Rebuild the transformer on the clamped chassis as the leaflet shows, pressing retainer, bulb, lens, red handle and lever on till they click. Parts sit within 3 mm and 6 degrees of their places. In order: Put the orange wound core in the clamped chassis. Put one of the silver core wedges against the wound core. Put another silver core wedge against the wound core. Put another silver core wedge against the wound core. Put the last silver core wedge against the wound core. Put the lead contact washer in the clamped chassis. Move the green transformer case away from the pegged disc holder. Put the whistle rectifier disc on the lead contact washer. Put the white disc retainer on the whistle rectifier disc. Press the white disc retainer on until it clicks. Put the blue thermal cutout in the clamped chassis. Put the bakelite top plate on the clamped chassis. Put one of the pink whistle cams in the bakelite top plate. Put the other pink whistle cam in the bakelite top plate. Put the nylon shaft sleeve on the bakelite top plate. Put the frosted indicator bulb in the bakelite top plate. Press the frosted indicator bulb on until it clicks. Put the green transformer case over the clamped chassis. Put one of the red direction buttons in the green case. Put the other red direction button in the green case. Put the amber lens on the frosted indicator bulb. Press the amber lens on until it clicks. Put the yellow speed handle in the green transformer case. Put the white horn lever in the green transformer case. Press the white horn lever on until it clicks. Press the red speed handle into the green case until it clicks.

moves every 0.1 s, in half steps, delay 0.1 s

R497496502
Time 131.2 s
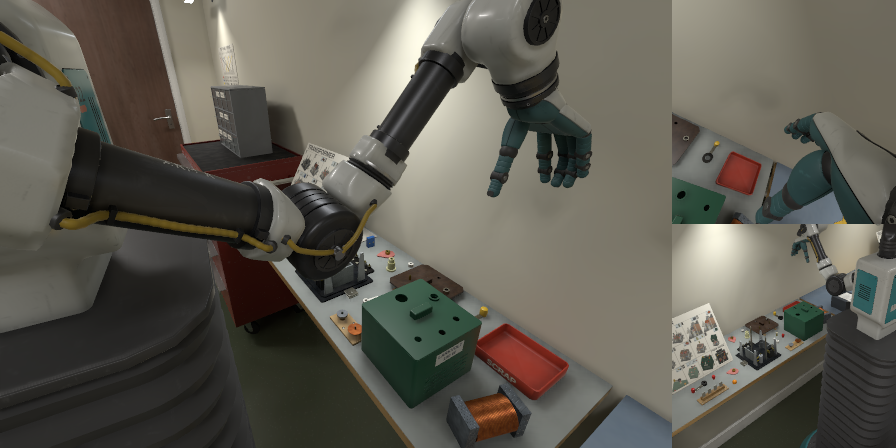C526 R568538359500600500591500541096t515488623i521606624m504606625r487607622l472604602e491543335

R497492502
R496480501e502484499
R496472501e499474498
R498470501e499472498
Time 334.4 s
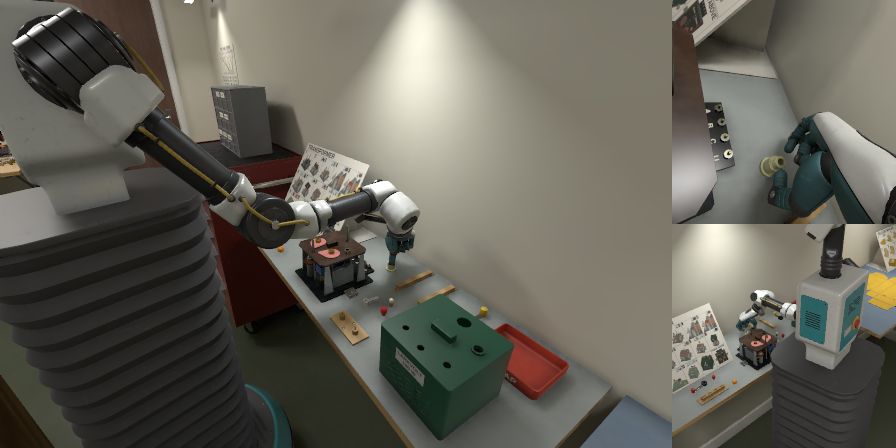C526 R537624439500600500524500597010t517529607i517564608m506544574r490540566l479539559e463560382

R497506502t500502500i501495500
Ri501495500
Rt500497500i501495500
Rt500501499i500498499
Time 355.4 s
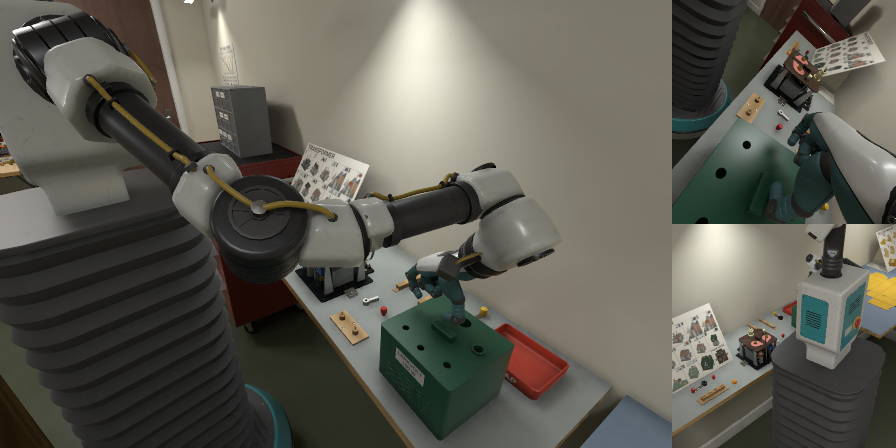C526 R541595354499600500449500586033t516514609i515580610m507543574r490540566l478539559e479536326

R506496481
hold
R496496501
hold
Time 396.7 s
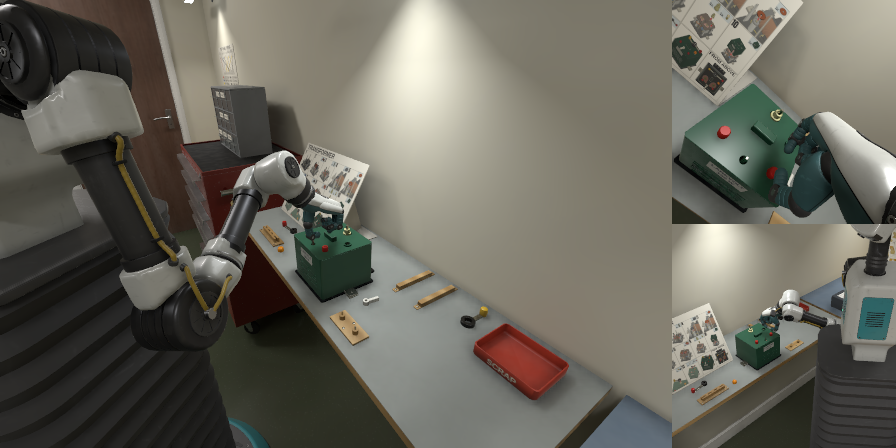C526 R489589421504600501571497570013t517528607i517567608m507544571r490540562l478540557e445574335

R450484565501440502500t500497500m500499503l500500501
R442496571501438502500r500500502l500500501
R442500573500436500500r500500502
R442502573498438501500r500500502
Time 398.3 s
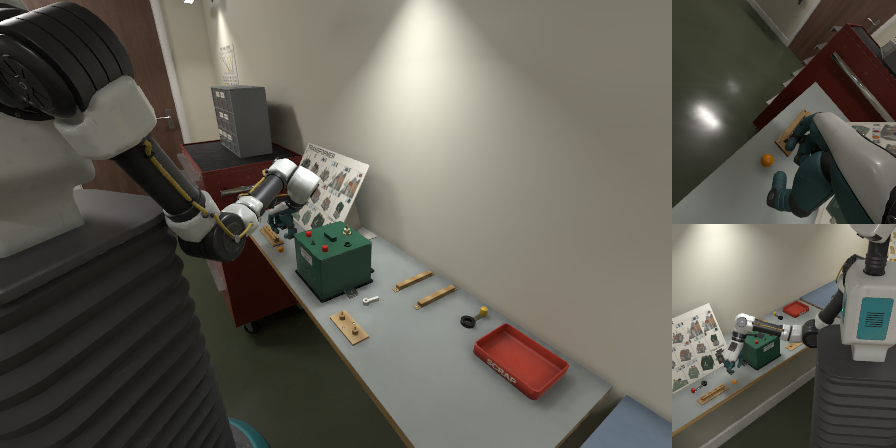C526 R453618467500600500422500563017t518525607i517569607m507543574r490540566l479539560e438568382

R481534518500472500500
R490514507502486499500
R496502501
hold
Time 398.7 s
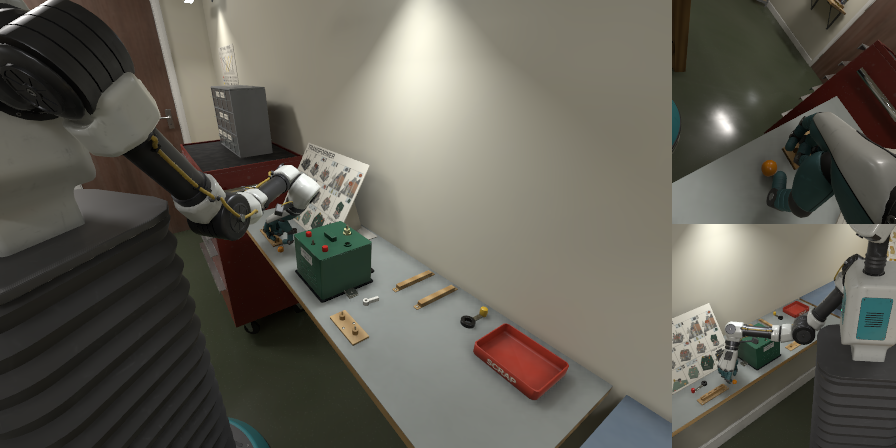C526 R450625471500600500412500548017t518525607i517569607m507543574r490540566l479539560e438562393

hold
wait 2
R498496497
R499498496
R499498496
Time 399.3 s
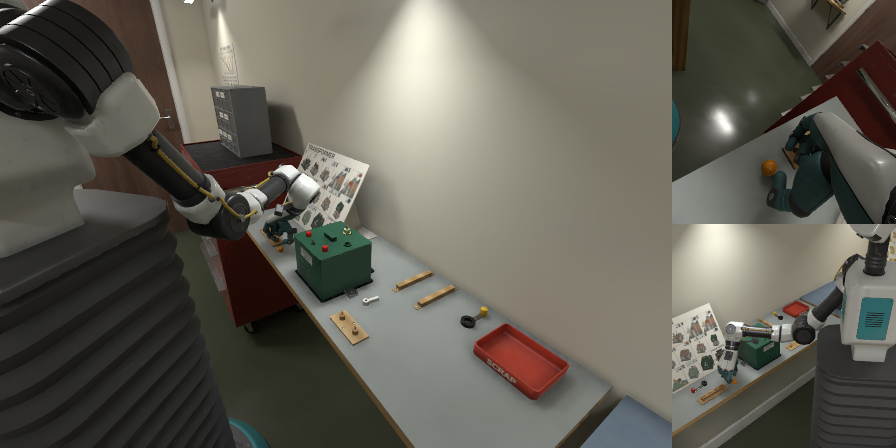C526 R450624471500600500412500548017t518525607i517569607m507543574r490540566l479539560e438563392

hold
hold
R498504497
R499512496
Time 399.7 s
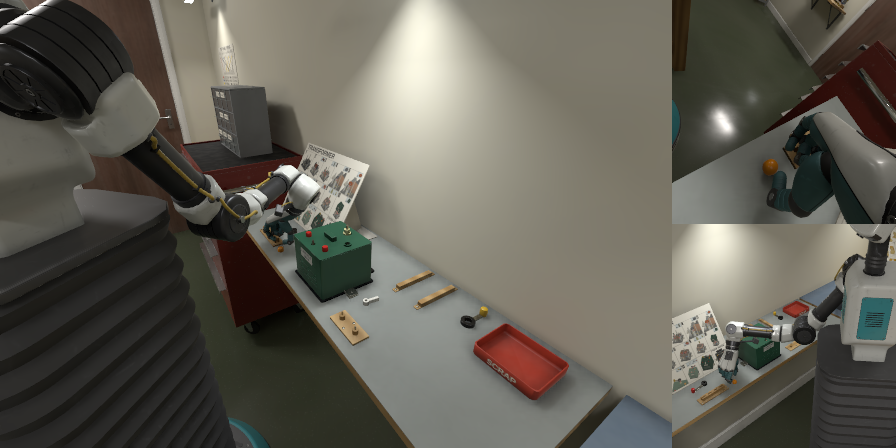C526 R450625470500600500412500548017t518525607i517569607m507543574r490540566l479539560e438563392

R500524493
R501530494t500505500i500495500
R499526496
R499516498i500495500
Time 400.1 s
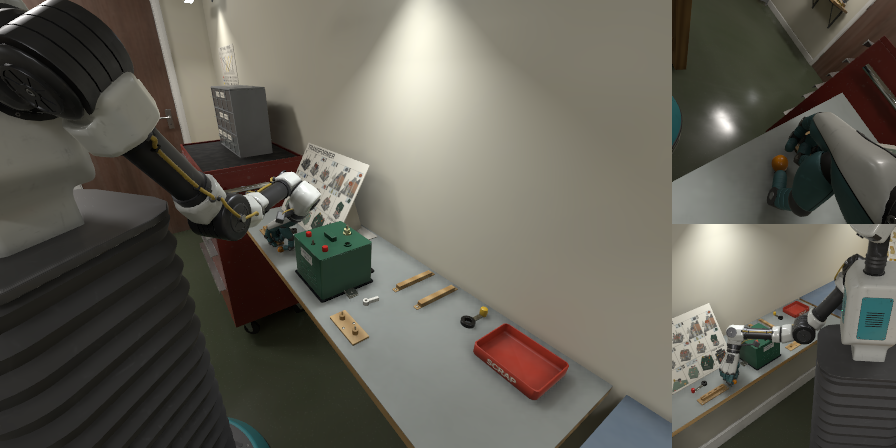C526 R451630469500600500412500548013t518527607i517567607m507543574r490540566l479539560e439563392

R497506500i501495500
Rt500501500i501495500
Ri500501500
Rt500501499i500499499r500500499
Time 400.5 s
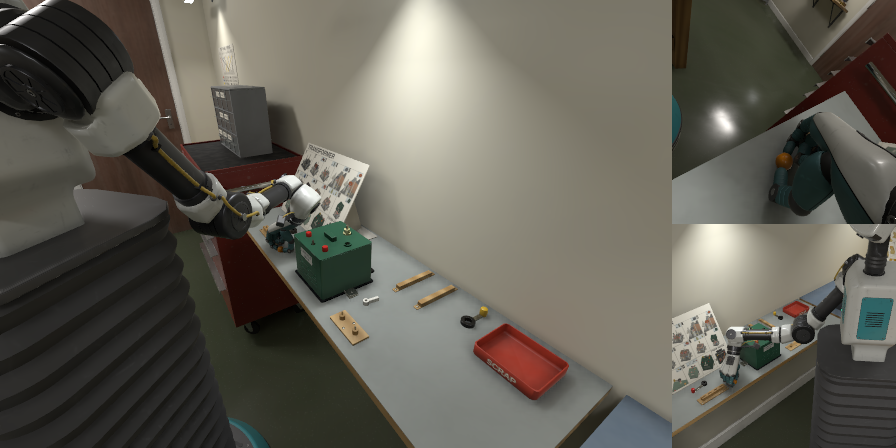C526 R451632469500600500412500548008t517529607i518562608m507543574r490540566l479539560e439562393

Rt500504498i500496498m500500497r500500497l500500498
Rt500506497i501492497l501500497
Rm500500497r500500497
Rt501507497i501492497m500500497r500500497l501500497
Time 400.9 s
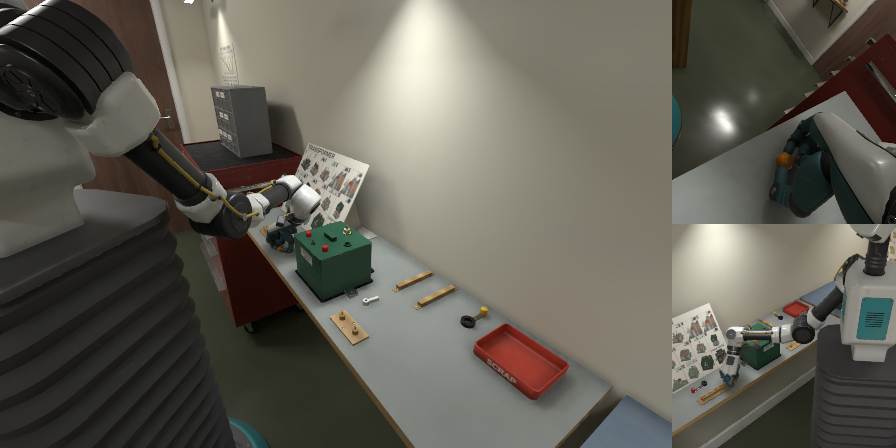C526 R451632469500600500412500548007t517531606i518561607m507543571r490540563l479539557e439562393

R497490500t501507498m500500497r500500497
R497482500m500500497r500500497l500500498
R499478498m500500497r500501497l500500498
R499478498
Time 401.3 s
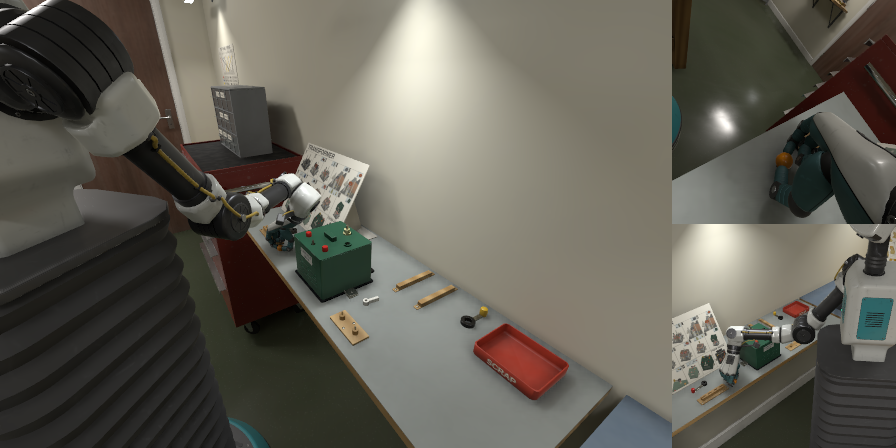C526 R451630469500600500412500548006t518531606i518562608m507543567r490540559l479539554e439563392

R499486498i502491496m500500497r500501498l500501498
hold
hold
R504482495500502500500m500501499r500501499l500501499
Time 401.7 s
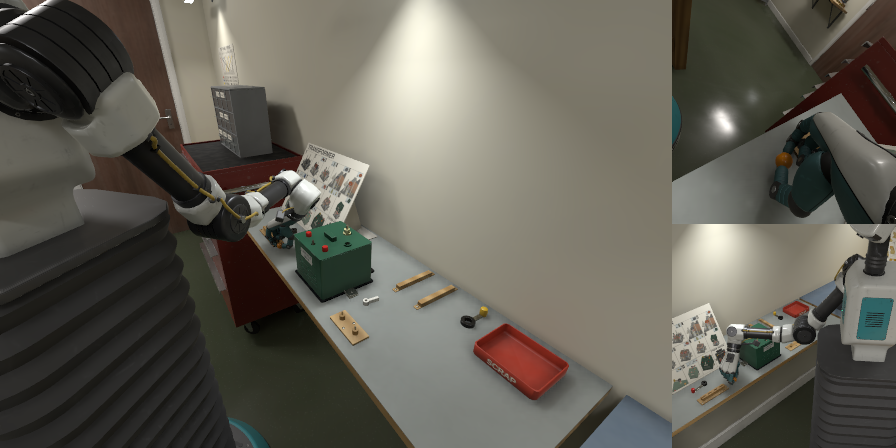C526 R451628469500600500412500548006t518531606i518561608m507543564r490541557l479540552e439563392

R515464490500506500500
R528436480500514500500
R539414472500518500500m500501499r499501499l500501499
R547400466498520501500
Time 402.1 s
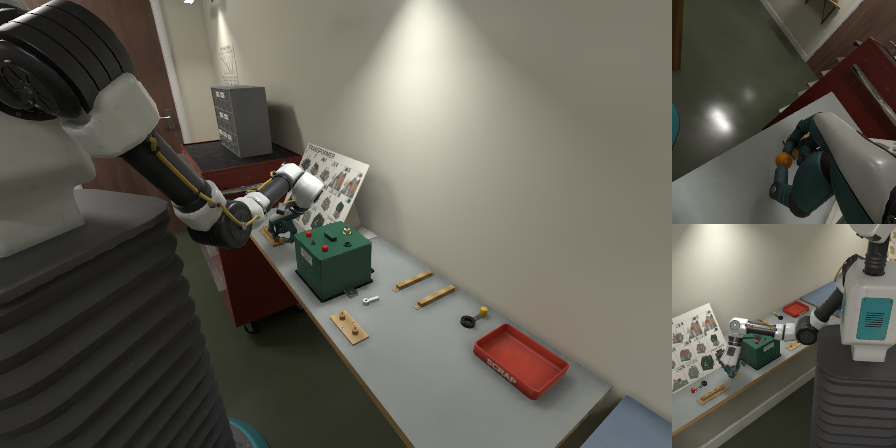C526 R455620467500600501416500554007t518531606i519561608m507545563r490542557l478541551e440565388

R551396464498522501500
R553402460498522501500
R557416452498522501500
R565440436500522500500
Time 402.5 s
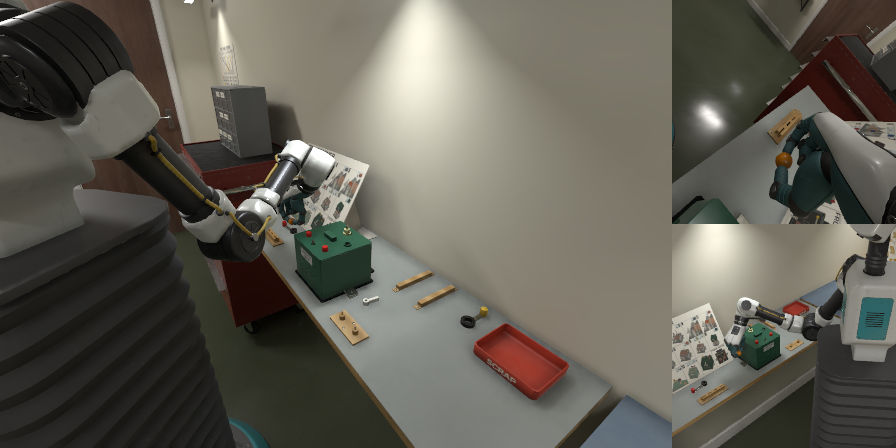C526 R466600459500600500425500566007t518531606i519561608m507545563r489542556l478542551e448567379

R571464420500522500500
R574480411498522501500
R578486406498522501500
R576490407498520501500
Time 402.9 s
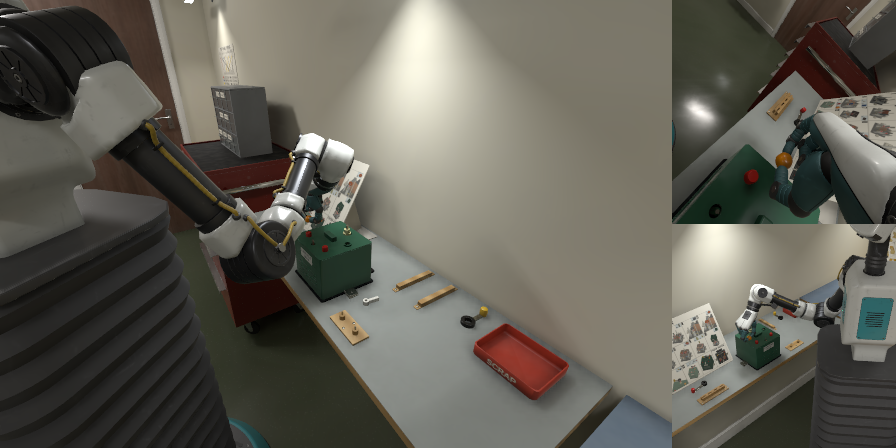C526 R483593441500600500437500578007t518531606i519561608m507545563r489542556l478542551e470563353

R577496411500518500500
R578506427500516500500
R578516444501514502500
R564520466
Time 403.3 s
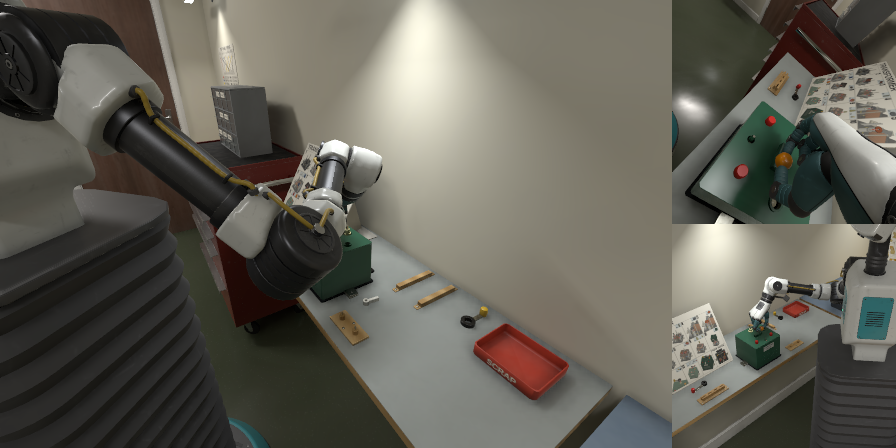C526 R497594427500600500446500584007t518531606i519561608m507545562r489542556l478542551e484550335

R544518483500504500500
R521510495
hold
hold
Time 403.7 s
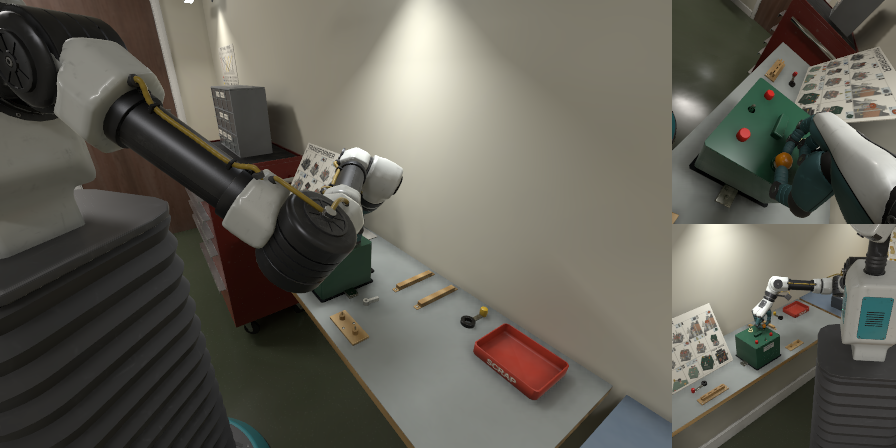C526 R505597423499600500448499585007t518531606i519561608m507545562r489542556l478542551e488544331

hold
R498500501
R498506501
R498510501
R497510502
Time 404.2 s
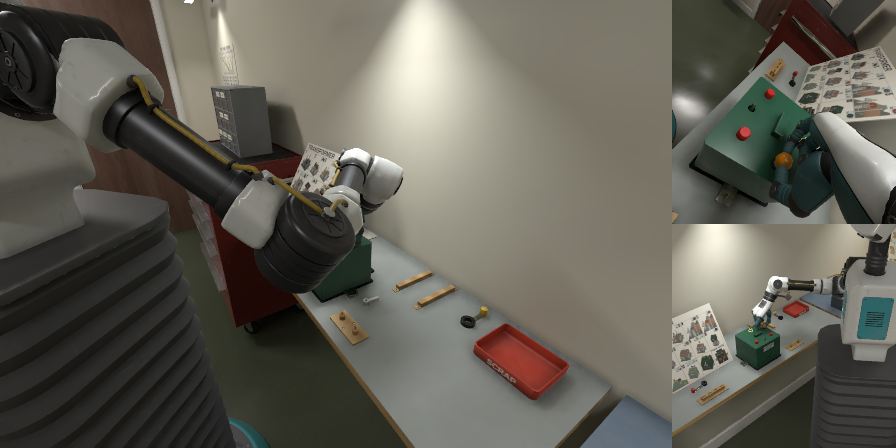C526 R505599423499600500448499585007t518531606i519561608m507545562r489542556l478542551e487545332

R497508502
R498508501
R497496500
hold
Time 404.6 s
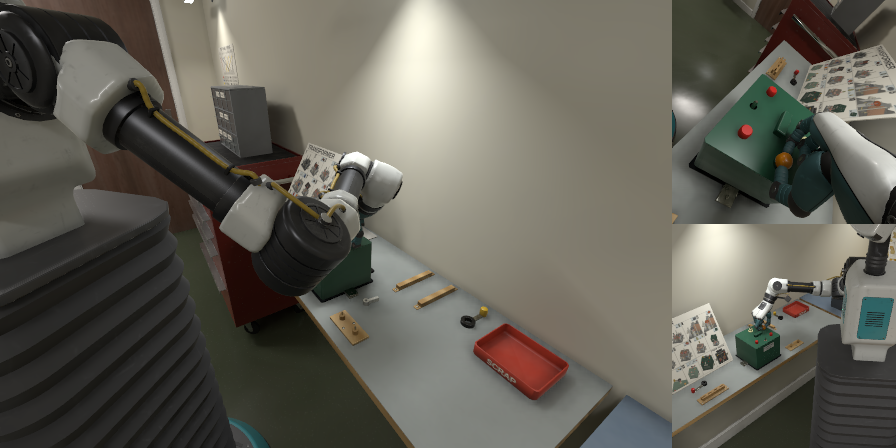C526 R505600424499600500448499585007t518531606i519561608m507545562r489542556l478542551e487546332

R498496501
hold
hold
hold
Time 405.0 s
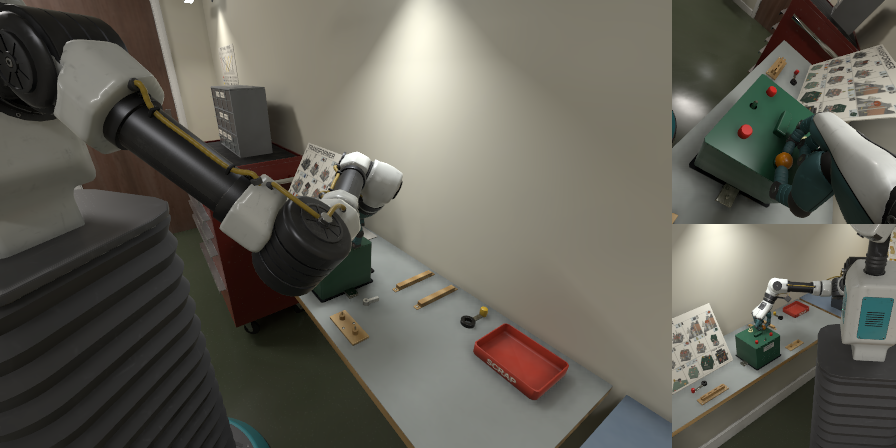C526 R505600424499600500448499585007t518531606i519561608m507545562r489542556l478542551e487546332

R497494500t501505498i501493496r500501500
Rt500502500i500497499
R498494501t500499500i500501500r500499500
R498494501t500497500i500503500r500499500
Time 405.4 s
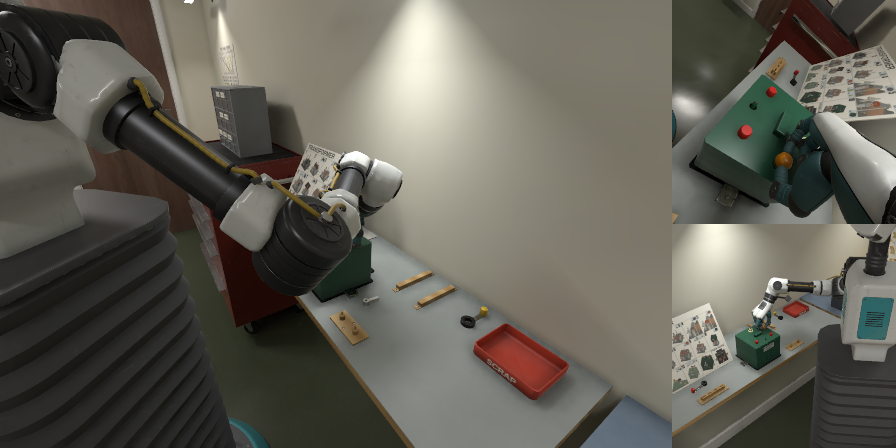C526 R505599424499600500448499585008t518531607i518562608m507545562r490543556l478542551e487546332

R498492501t500495499i500504499
R497488500t499494500i499506499m500499505r500499502l500499501
R497482500t499497500i499504500m500499506r500499506l501498505
R497478500t499500500m500500506r500500505l501499504
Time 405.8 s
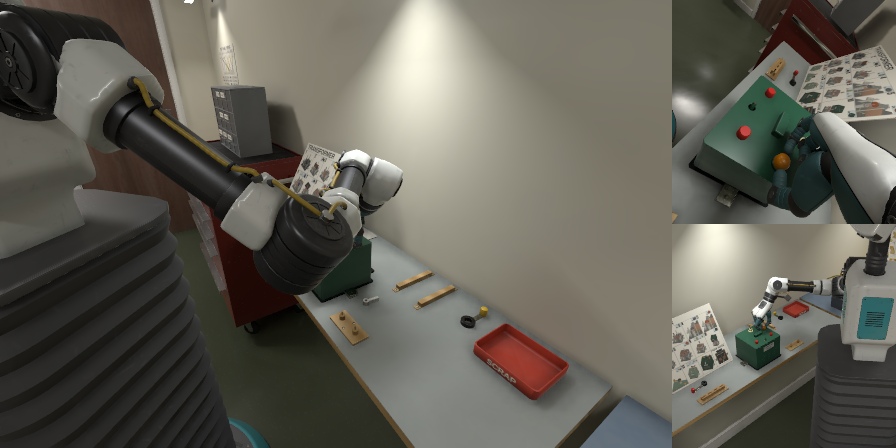C526 R505598424499600500448500585015t518526606i518566607m507545564r490542556l478542551e488545332

R498480501m500500506r500499503l501499506
R498484501m499499505r500500502
Rr500500502l501499503
Rm500500502r500500502l500500502
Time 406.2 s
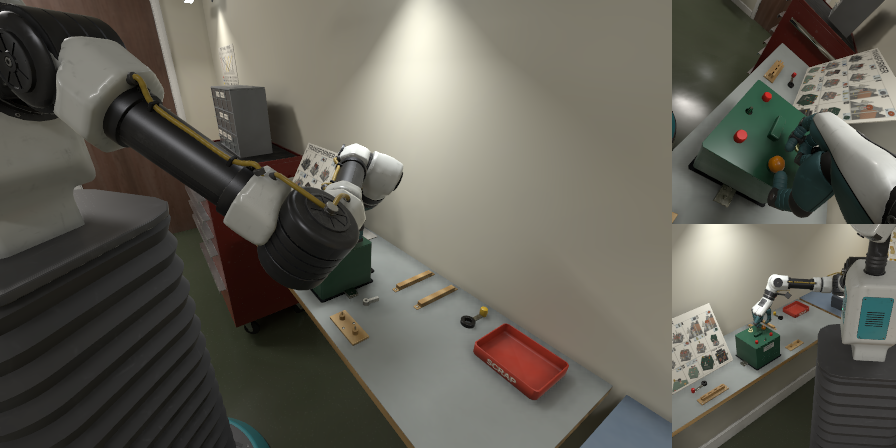C526 R505595424499600500448499585016t517526606i517568608m506544573r490541562l479539558e489542331

Rr500500502l500500501
Rt500505500i500495500r500500503
hold
Rt501504500i501495500
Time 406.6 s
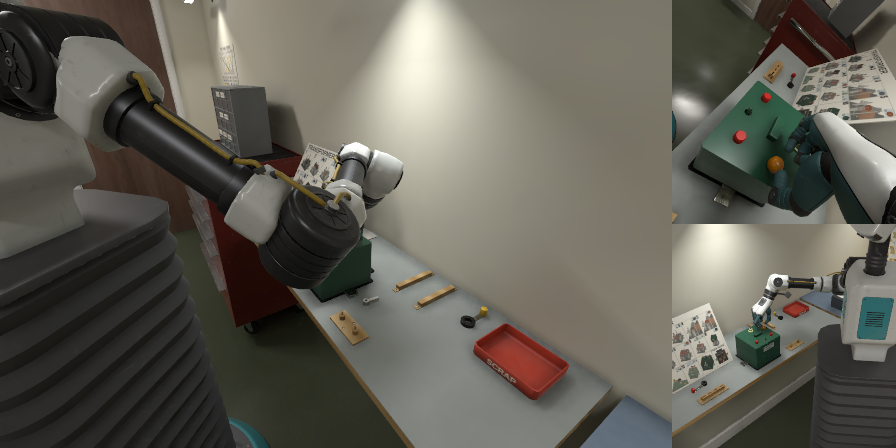C526 R505595424499600500448499585010t517529607i517565608m506544574r490541566l478539559e489542331

Ri501495500
Rt500501500i500495500
Rt500502500i500495500
Rt500503500i501495500
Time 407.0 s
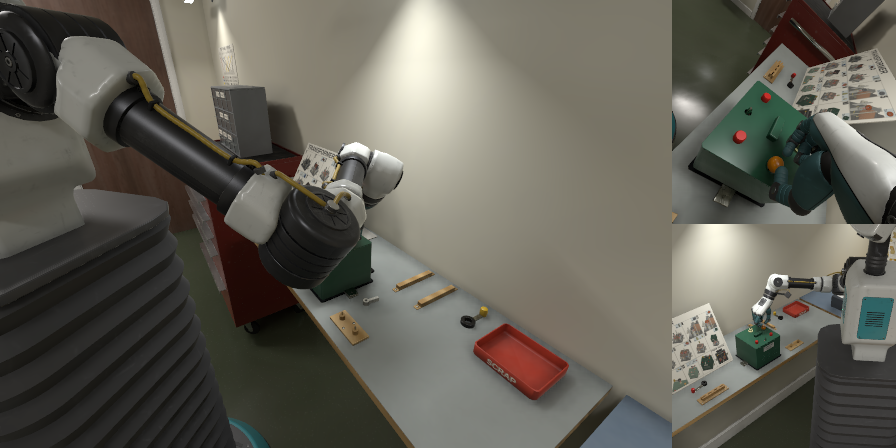C526 R505595424499600500448499585005t517531607i518559608m506544574r490541566l478539559e489542331

Rt500504500i501495500
Rt500504500i501495500
Rt500503500i500495500
Rt500503500
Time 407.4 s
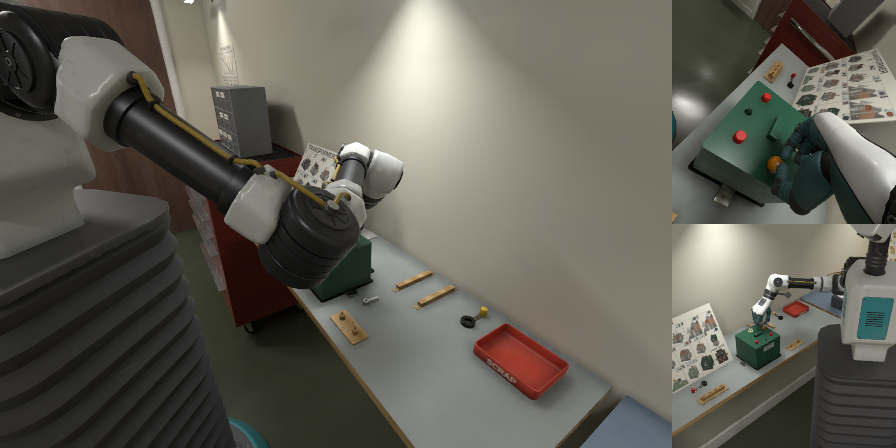C526 R505595424499600500448499585000t518536607i519553608m506544574r490541566l478539559e489542331

Rt500503500
Rt500504499
Rt500505499
Rt500500499i500499499
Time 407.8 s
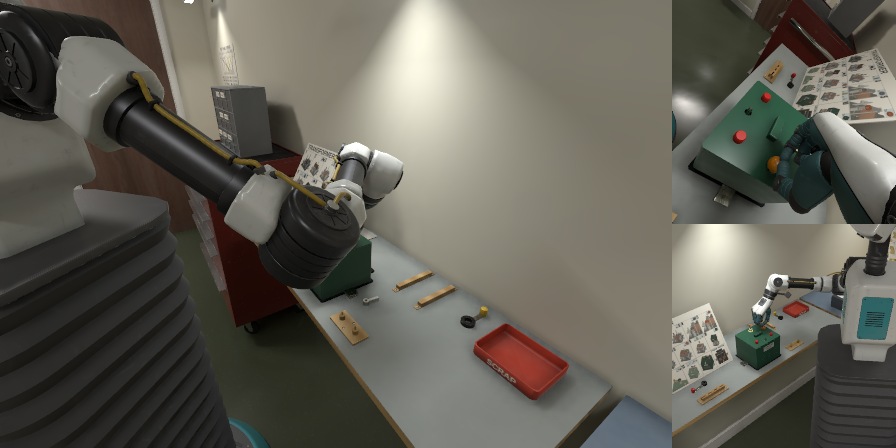C526 R505595424499600500448499585000t517540607i519552609m507544574r490541566l478539559e489542331

R498498501499500498500t501502499i501497498m500500499r500500498l501500499
Rm500500497r500500497l501500498
Rt500502499r500500497l500500497
R496498501t500502499m500500497r500500497
Rm500500497l500501498
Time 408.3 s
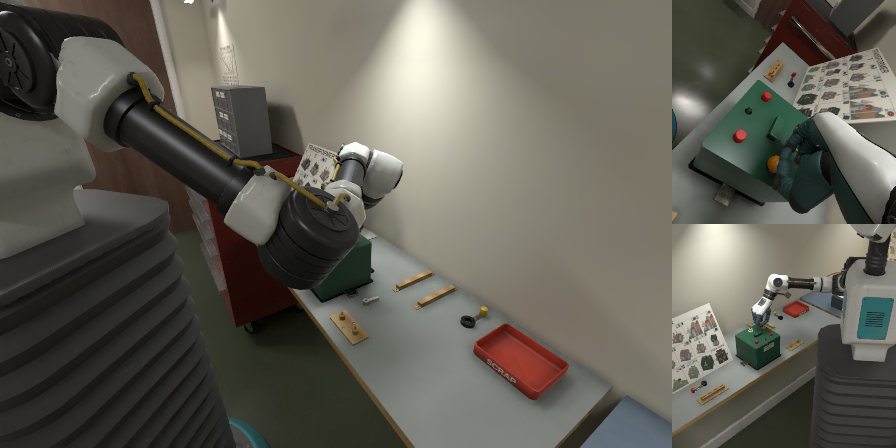C526 R505595424500600500448500585000t518539606i520551608m507544571r490541563l478539557e489543331

Rr500501498
R498498501
R498506501
R498514501
R497516500
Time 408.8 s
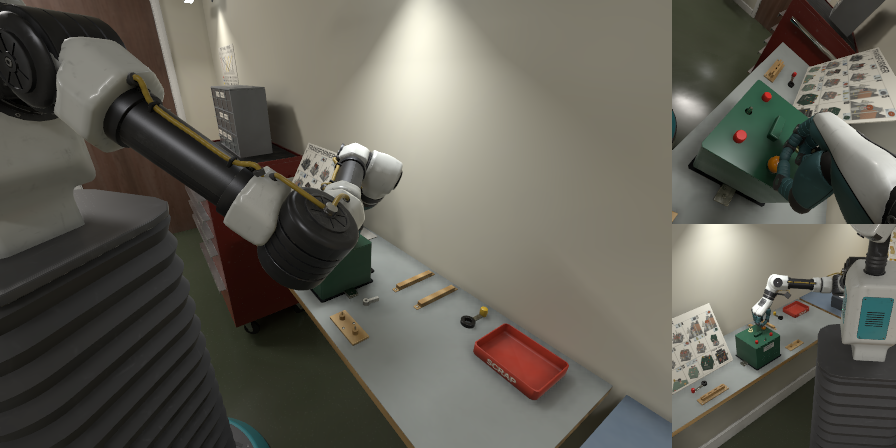C526 R505596424500600500448500585000t518539606i520551608m507544569r490541561l479540555e489543332

R499516498t500503499i500497499
R499518498t501506498i501494498m500500499r500500499l500500499
Rt501508497i501493497m500500497r500500497l500501498
R499516498
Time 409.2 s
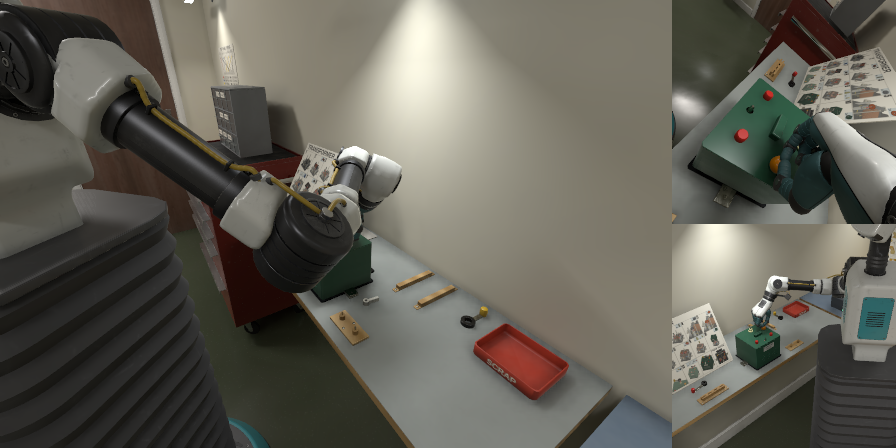C526 R505597424500600500448500585000t518539605i520550606m507544568r490541561l478540555e488545332

R499518498m500500497r500501497l500501498
Rm500500497l500501498
R499518498m500501498r500501498
Rm500501498
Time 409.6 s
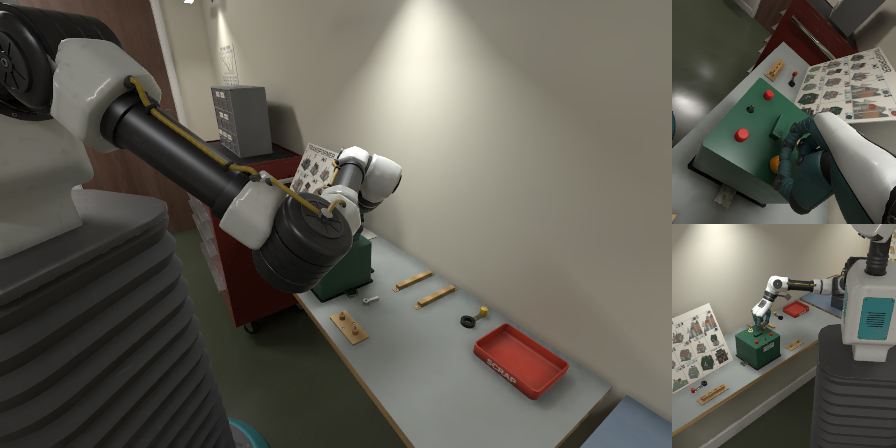C526 R505597424500600500448500585000t517540604i521550606m507544564r490542557l478542552e488545332

hold
Rl500500499
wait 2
R499512498
R499502498
R499484498500502500500
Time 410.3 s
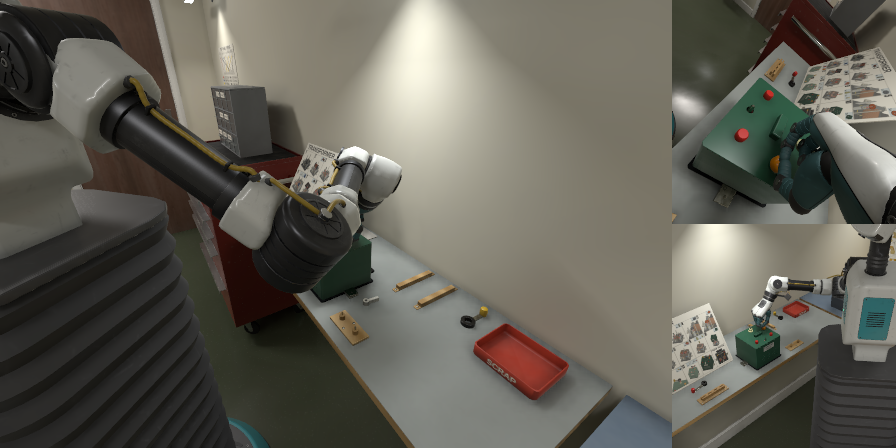C526 R505597424500600500448500585000t517540604i521550606m507545562r490542556l478542551e488545332

R503468498500506500500
R511464495500518500500
R519474492500530500500
R528494488500546500500t501500500i499500498m500499503r500500502l501499502
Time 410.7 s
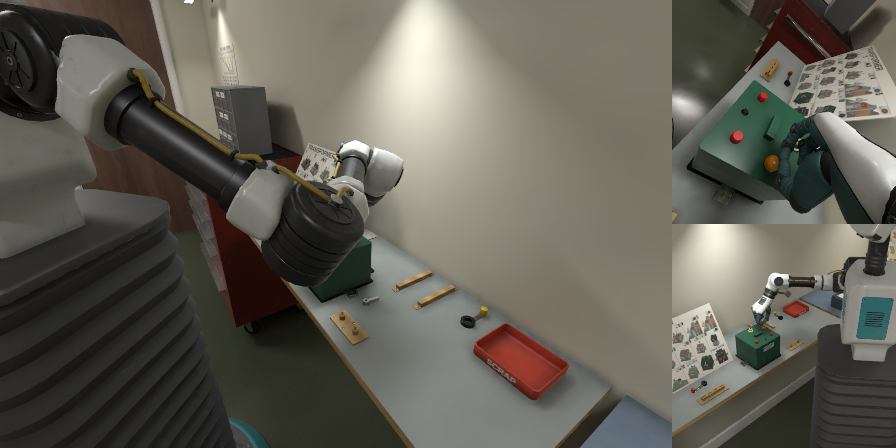C526 R506593423500600500453500588000t517540606i521550607m507545562r490542556l478542551e491539329

R537508486500556500500t499489501i497513501m500498507r500499504
R540514484500562500500t498480501i496523501m500500508r500499506l501498507
R543512484499562498500t499481501i497521501m500500506r500499504l500499504
R543508484499564498500t500489501m500500505l500499502
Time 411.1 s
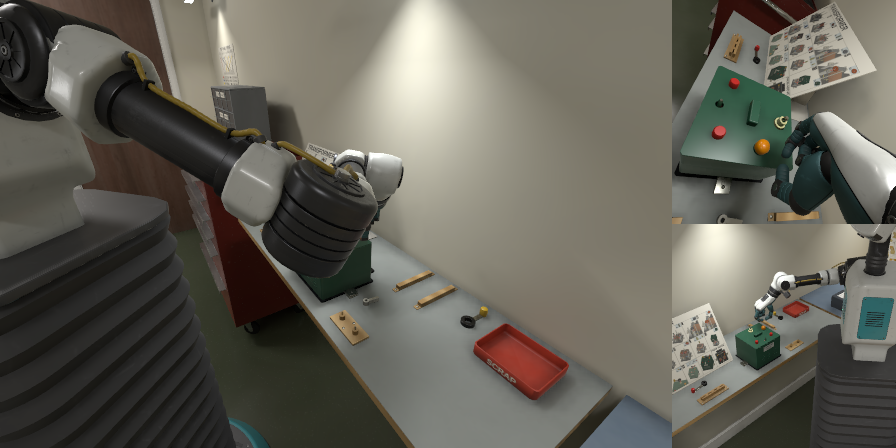C526 R514594420499600500492500600015t516526607i518567608m507544570r490541561l479540556e493531321

R543508484502564499500t500496499r500500502l500500502
R542510480502564499500t500499499
R548516474499562498500r500500502
R556524465499562498500r500500502l500500501
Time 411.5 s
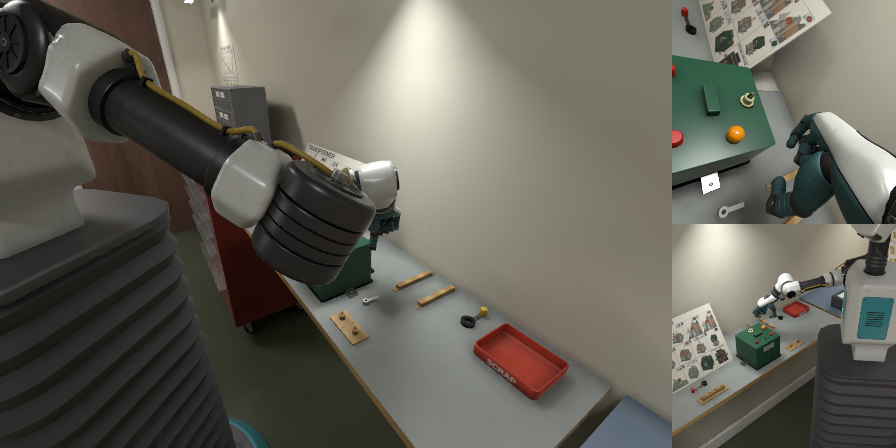C526 R522596417499600500531500595025t516519606i517574608m507543574r490541564l478540558e492531318

R564532459500564500500
R570540453500564500500r500499501l500499501
R570542450500564500500
R569542449499564498500
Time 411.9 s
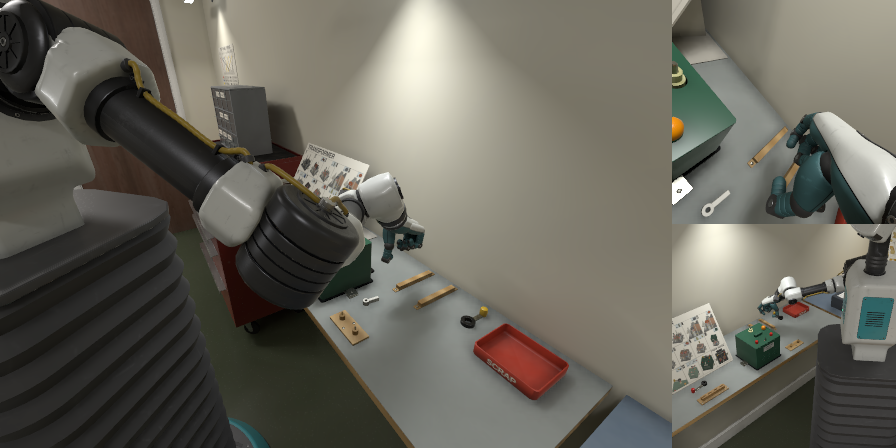C526 R537603407499600500572500569025t516519606i517574608m507543574r490541566l478539559e486540318

R568542451499564498500l501500500
R568542451499564498500
R570542450500564500500
R570542450500564500500
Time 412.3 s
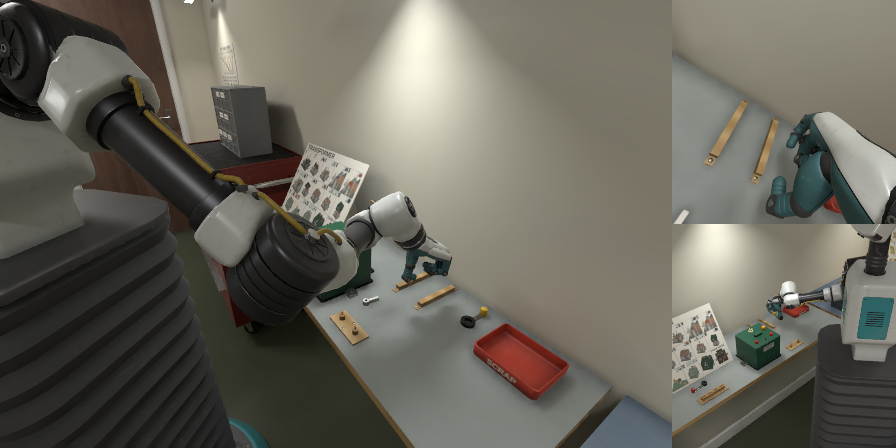C526 R550611398500600501593500536025t516519606i517574608m507543574r490540566l479539559e482547323

R570542450497564500500
R567542453497562500500
R563538458499556498500
R547528466499544498500
